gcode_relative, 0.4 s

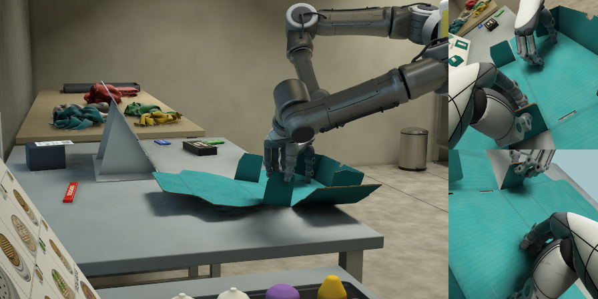R 582 -55 799, -1 6 -100, 89 45 2, 70, tips 12 8 134, 25 94 135, 6 94 135, -11 95 131. L 693 123 851, -6 -1 -100, 2 100 -1, 0, tips 19 -49 128, 24 -64 133, 6 -67 133, -11 -69 131. Base. Camera 1225 1448 1182, -27 -95 -18, -96 27 0

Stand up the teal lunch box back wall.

T1 G91 G1 X0.0 Y0.0 Z0.0 A0.0 B0.0 C0.0 S54.6
T1 M100 (thumb) 0.0 -1.1 -0.9
T2 G91 G1 X0.0 Y0.0 Z0.0 A0.0 B0.0 C0.0 S5.9
T2 M100 (thumb) -0.7 9.8 4.3
T2 M100 (index) 1.6 -6.9 3.8
T2 M100 (middle) 0.2 0.0 1.1
T2 M100 (ring) 0.0 2.6 0.0
